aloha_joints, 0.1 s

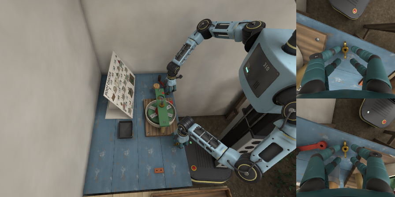R joints 64 51 -109 87 72 -51 -70, 426 -284 28, 0 0 -100, -43 90 0, 24, tips 18 -20 131, 19 20 131, -19 20 131, -19 -20 131. L joints 16 27 -50 95 30 -85 -16, 380 133 28, 0 0 -100, -47 88 0, 23, tips 19 20 131, 19 -19 131, -19 -19 131, -19 19 131. Torso joints 875. Base. Camera 568 529 959, 1 -61 -79, -100 -5 2
[0.287, 0.471, -0.876, 1.649, 0.521, -1.483, -0.281, 0.21, 0.019, 0.020, 0.131, 0.019, -0.019, 0.131, -0.019, -0.019, 0.131, -0.019, 0.019, 0.131, 1.121, 0.884, -1.897, 1.518, 1.255, -0.898, -1.220, 0.21, 0.018, -0.020, 0.131, 0.019, 0.020, 0.131, -0.019, 0.020, 0.131, -0.019, -0.020, 0.131, 0.875, 0.000, 0.000, 0.000]

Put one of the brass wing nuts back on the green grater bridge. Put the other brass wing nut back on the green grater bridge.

[0.291, 0.467, -0.877, 1.643, 0.520, -1.482, -0.284, 0.21, 0.019, 0.020, 0.131, 0.019, -0.020, 0.131, -0.019, -0.020, 0.131, -0.019, 0.020, 0.131, 1.121, 0.884, -1.897, 1.518, 1.255, -0.898, -1.221, 0.21, 0.018, -0.020, 0.132, 0.019, 0.020, 0.132, -0.019, 0.020, 0.131, -0.019, -0.021, 0.132, 0.875, 0.000, 0.000, 0.000]
